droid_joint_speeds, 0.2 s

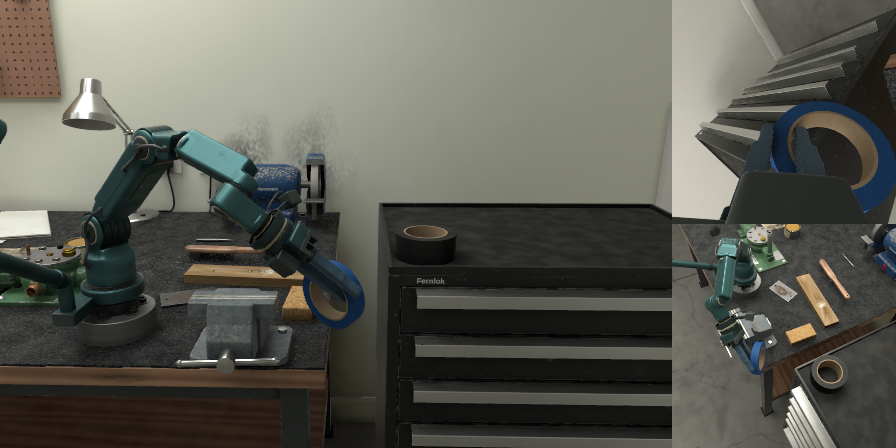R joints 27 38 69 47 44 65, 455 -134 151, 71 20 -67, -65 54 -53, 20. Camera 521 -980 511, -9 96 -28, 100 10 0

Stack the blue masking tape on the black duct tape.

[-0.54, -0.27, 0.04, -0.58, -0.39, -0.70, 1.00]
